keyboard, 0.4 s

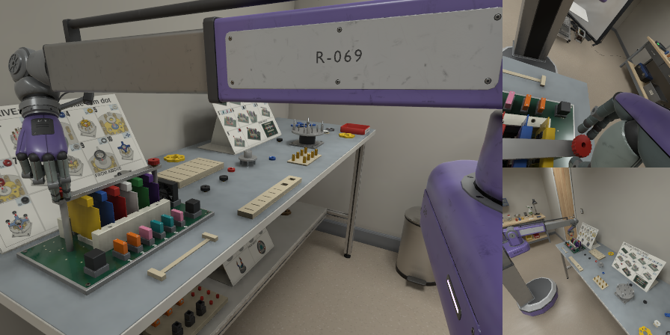R -350 252 609, -4 100 8, 46 9 -88, 32, tips 15 24 122, 24 70 123, 6 71 122, -9 32 79, -18 32 70. Base. Camera 394, 1 32 95, 100 -2 0

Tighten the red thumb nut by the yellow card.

> e5 x9 thumb 0 -2 1 index 0 -5 0 middle 0 -3 0
